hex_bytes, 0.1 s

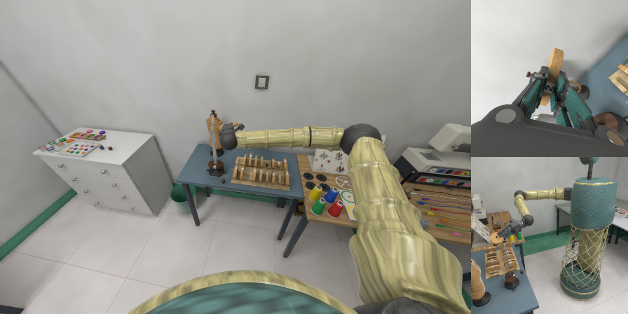R -38 453 806, -4 26 97, 21 95 -24, 15. Base. Head -10 40. Camera 822, 0 64 77, 100 0 0

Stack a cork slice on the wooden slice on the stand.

73A7897838E68E58C7FFC800800800800800
